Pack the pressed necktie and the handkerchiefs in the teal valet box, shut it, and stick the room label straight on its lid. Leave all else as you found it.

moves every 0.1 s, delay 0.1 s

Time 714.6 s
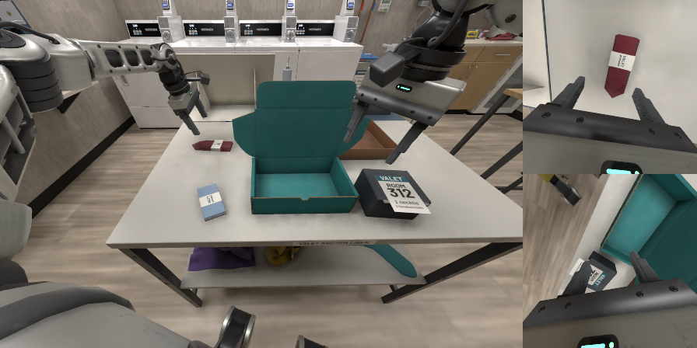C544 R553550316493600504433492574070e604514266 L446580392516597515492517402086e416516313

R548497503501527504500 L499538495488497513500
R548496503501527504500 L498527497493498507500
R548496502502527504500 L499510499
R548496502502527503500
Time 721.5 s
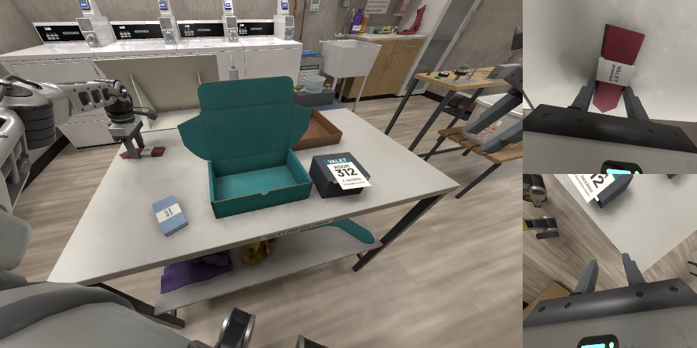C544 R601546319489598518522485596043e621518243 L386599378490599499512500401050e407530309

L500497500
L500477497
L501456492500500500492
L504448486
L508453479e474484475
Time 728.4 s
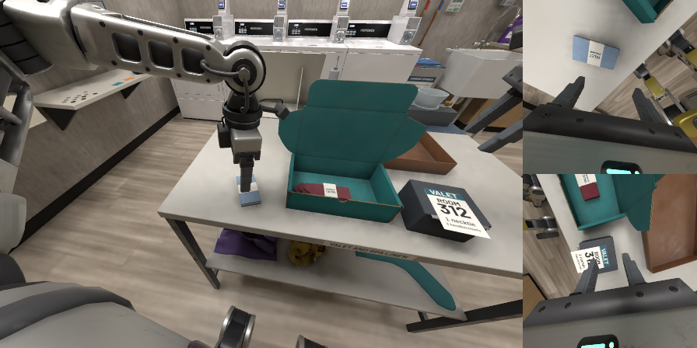C544 R601546319489598517522485596043e621518243 L488572321490599497527500404086e423504312

hold
hold
hold
L500500501500502500500
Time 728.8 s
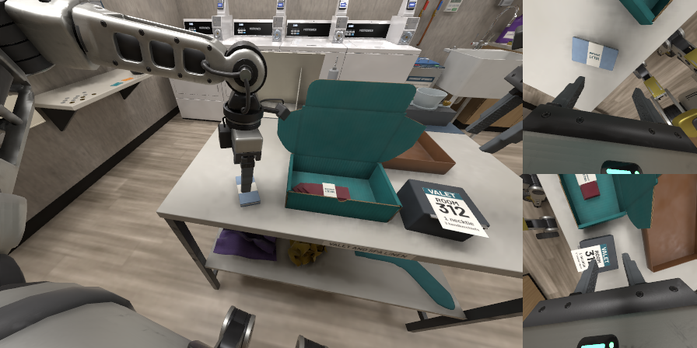C544 R601546319489598518522485596043e621518243 L488572321490599497527500404086e424504312

L500501509499514499500
L499502517499526498500
L499502520499531498500
L499502520499532498500
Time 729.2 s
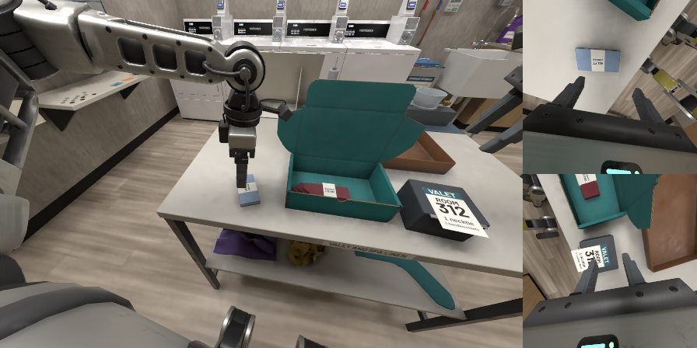C544 R601546319489598518522485596043e621518243 L488573326491600498501499400086e423506313

L499503520499532498500
L499505519499533498500e499506502
L500508517499533498500e500506502
L500511515499532498500e498509502
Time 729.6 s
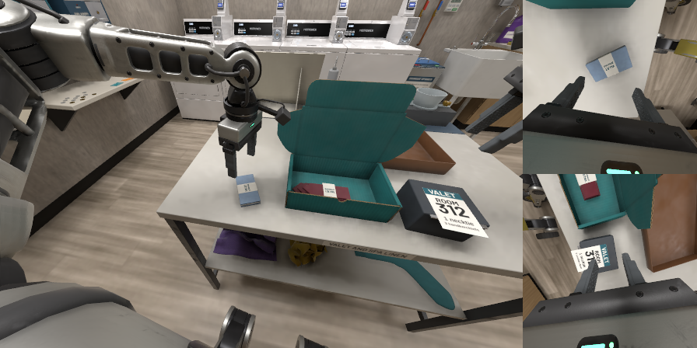C544 R601546319489598518522485596043e621518243 L488575334494600500454497411086e422510314

L500515512499532498500e497511502
L500517509499533498500
L500519505499533498500
L500520502499531498500
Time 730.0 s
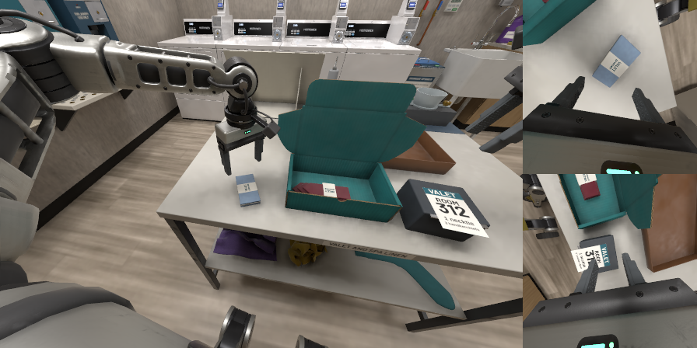C544 R601546319489598518522485596043e621518243 L488581339497600501417498444086e422515315

L501526500499526498500
L501529499500520499500
L500520499500511499500
hold
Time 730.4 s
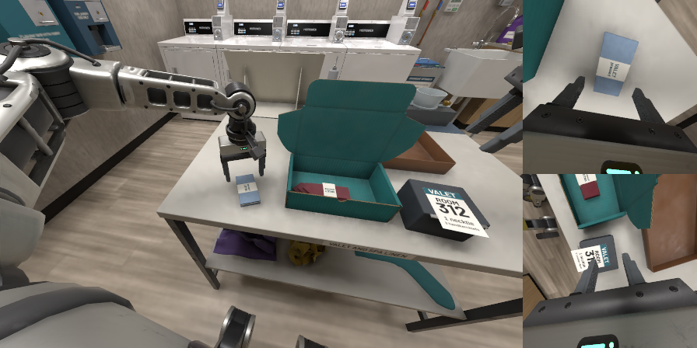C544 R601546319489598518522485596043e621518243 L488592339500600500403500476086e422521316

L500500500500501500500
hold
hold
L500508501500499500500
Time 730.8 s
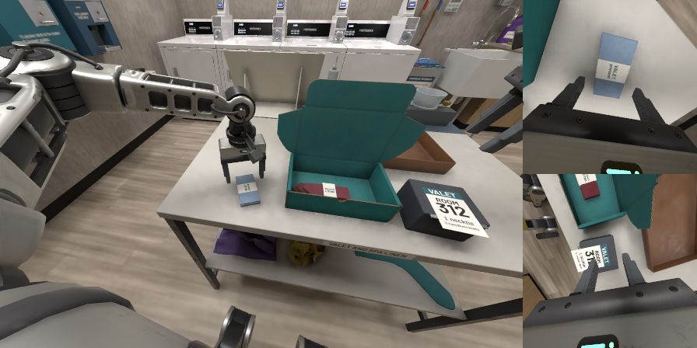C544 R601546319489598518522485596043e621518243 L488593339500600500402500478086e421522316

L500516502500498500500
L500516502
L500510500500500500493e502501501
L500505500
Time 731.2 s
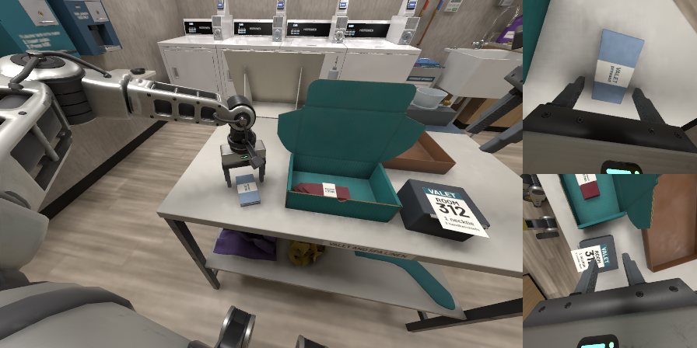C544 R601546319489598518522485596043e621518243 L488598340500600500403500476086e422524317

hold
hold
hold
hold
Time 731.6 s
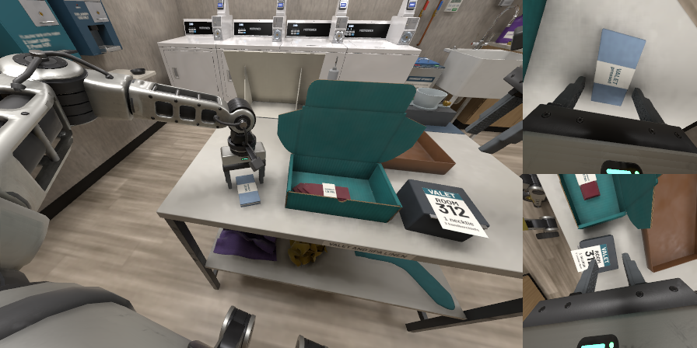C544 R601547319489598518522485596043e621518243 L488599340500600500403500477079e423524317

L500499500500500500493
hold
L500500500500500500493
hold
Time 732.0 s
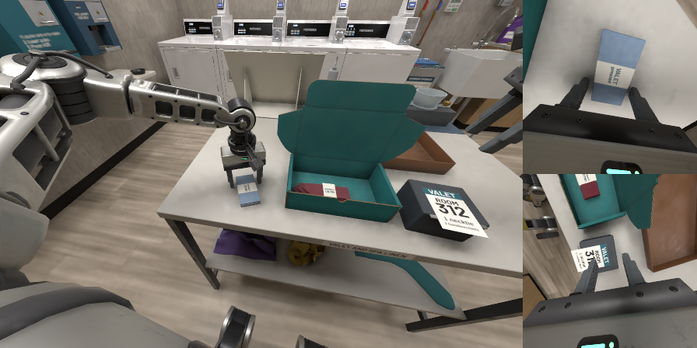C544 R601547319489598518522485596043e621518243 L488599340500600500403500477065e423524317

L500500500500500500493
hold
L500500500500500500493
hold
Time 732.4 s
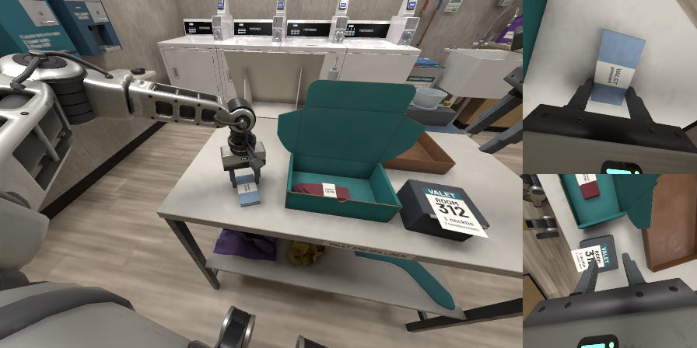C544 R601546319489598518522485596043e621518243 L488599340500600500403500477055e423524317

L500500500500500500493
hold
L500497500
L500480500
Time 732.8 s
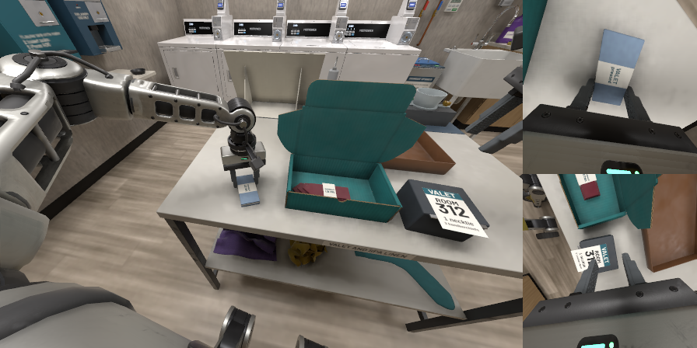C544 R601546319489598518522485596043e621518243 L488599340500600500403500477052e423524317

L500460500500498500493
L503452499500488500500
L508455498500477500500
L521466497500472500500e517479501
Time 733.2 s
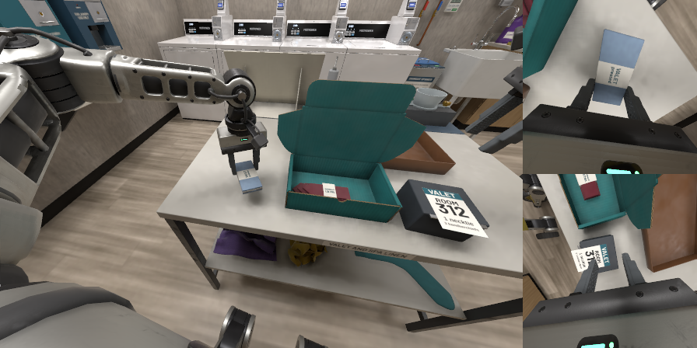C544 R601546319489598518522485596043e621518243 L489583339500600500406500465052e421518316

L534477495500471500500
L542488494500471500500
L545496494500471500500
L546500494500471500500
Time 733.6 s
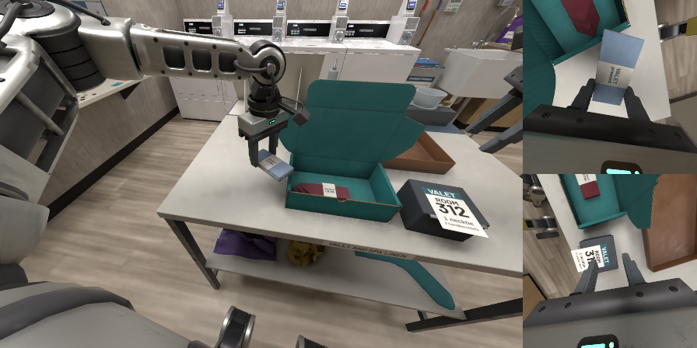C544 R601546319489598518522485596043e621518243 L504574337500600500430500428052e433511317

L547501493500471499500
L547500493500471499500
L546500493500473500500
L547500493501480500500e547499493
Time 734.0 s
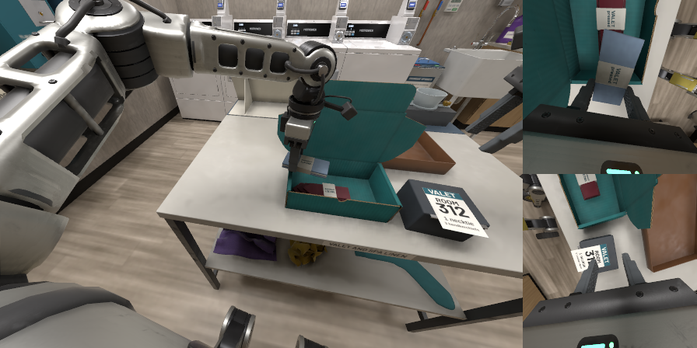C544 R601546319489598518522485596043e621518243 L524574335500600500467499405052e452510319

L544500494501487499500e543500491
L527500496
hold
L500500501
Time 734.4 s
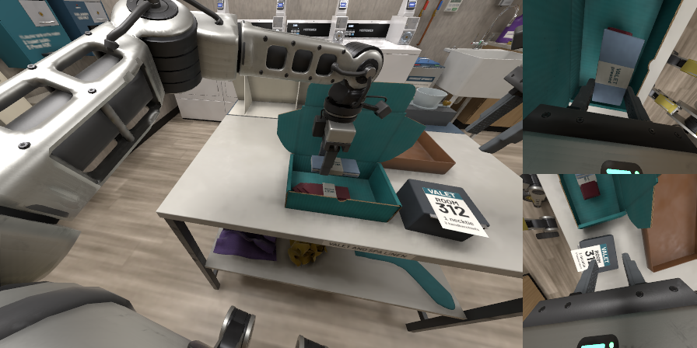C544 R601546319489598518522485596043e621518243 L539574332500600500483500401052e469510316

L499499501500500500500
L500500500
L500503500
L500518500
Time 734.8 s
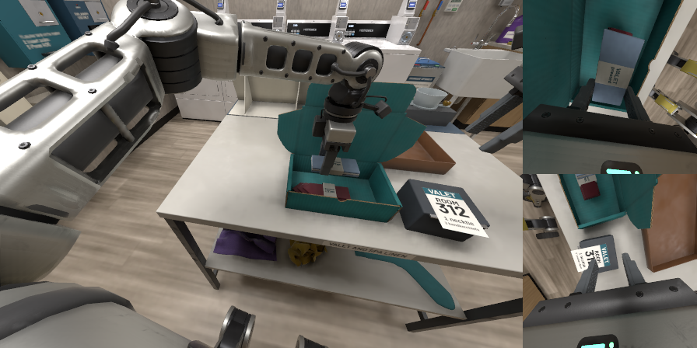C544 R601546319489598518522485596043e621518243 L539574332500600500483500401052e469510316

L500534499
L499542498
L499540498499500500500
L500528499
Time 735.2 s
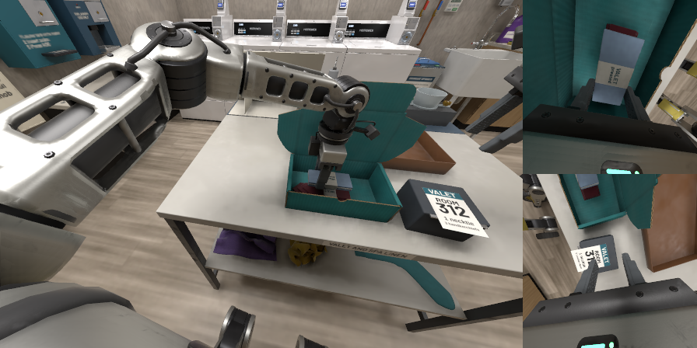C544 R601546319489598518522485596043e621518243 L539588332500600500483500401052e470516317

L500514500500500500520
L500504500
hold
L500500500
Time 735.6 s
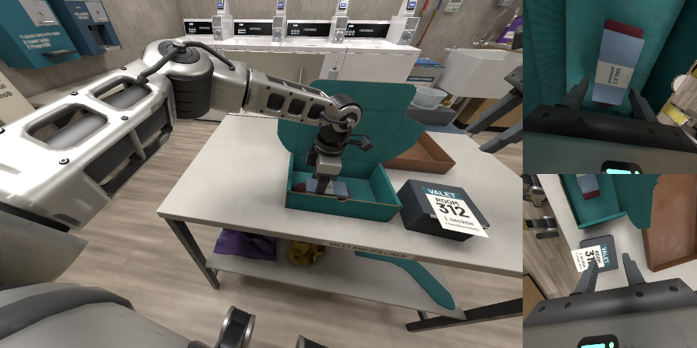C544 R601546319489598518522485596043e621518243 L539594332500600500483500401072e471521318

L500496500500500499500
L501479500500501495500
L501460501500501491500
L495452502499501489500
R498500502 L487454503499502489493
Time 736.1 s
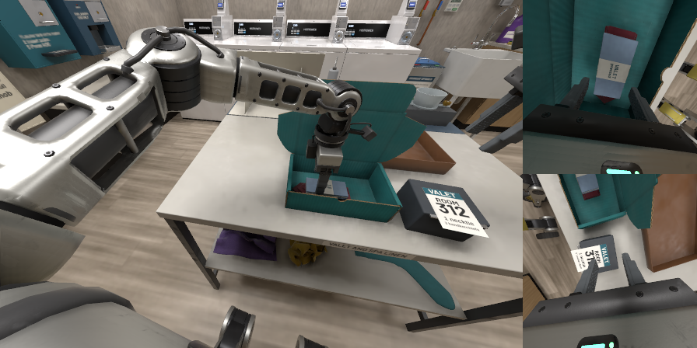C544 R601546319489598518522485596043e621518243 L539585332507600500483501402072e466517318

R488500512499499500500 L476463504499502489500e455484501
R477499524498498500500 L466471506499501489493
R477500533497498500500 L460476508499501489500
R484501537497499500500 L459478509499501489493
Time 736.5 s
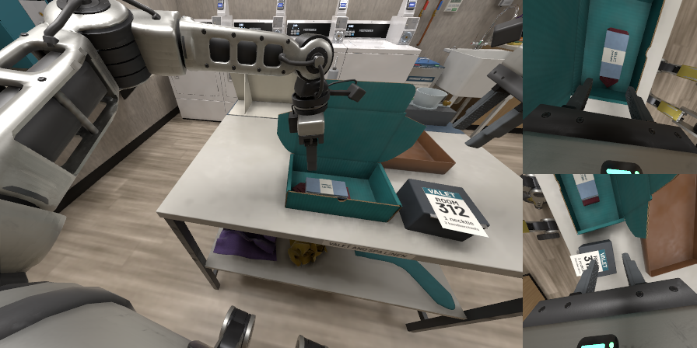C544 R596546324488598516521487597043e617517249 L529568334524597499481503402060e446510319

R495502539497498500500 L460478510499501489500
R502502538498498500500 L462478514498502490493
R503502523499499500500 L470480524499502490500
L481483535499501489500
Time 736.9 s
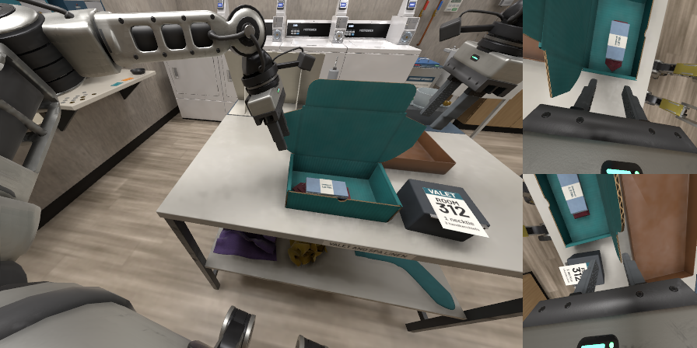C544 R593546340488599511518492598043e603514266 L512558338540592497479505402046e423513315

R502501500 L495490542499501489500
L505498544499501490500
R501500501 L506502528500501494500
L502501509500500498497
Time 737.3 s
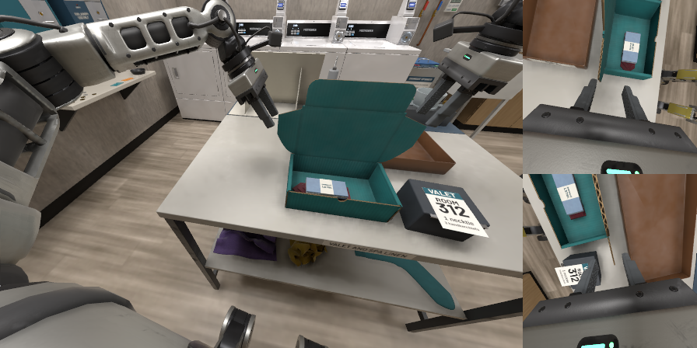C544 R593547342488599511518492598043e601514267 L508554356554584495479507403046e421518315

hold
L500500500500500500500
Le500495499
hold
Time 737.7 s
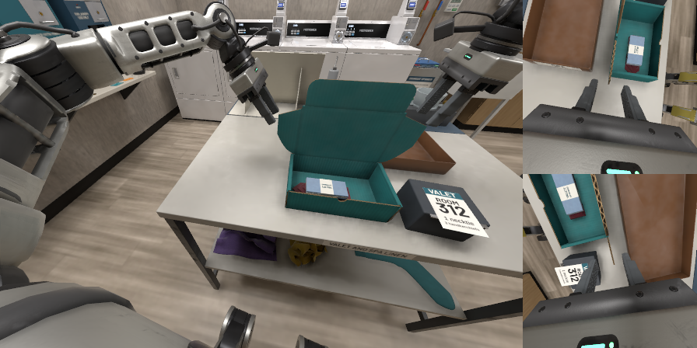C544 R593547342488599511518492598043e601514267 L508554358556583494479508403043e422519316

hold
hold
hold
R498513500501499500500 L510514499501503500500
R496523501501498499500 L518526498502506500500
